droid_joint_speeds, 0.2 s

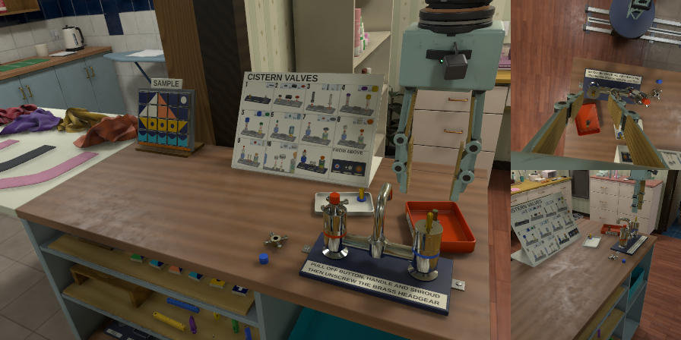R joints 24 38 101 1 42 -25, 745 -306 1071, 0 2 -100, 0 100 2, 63. Torso joints 220. Camera 141 -331 1399, 77 45 -46, 46 -88 -10

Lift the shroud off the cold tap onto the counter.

[0.04, 0.17, 0.03, 0.00, -0.20, -0.04, 0.64, 0.000]
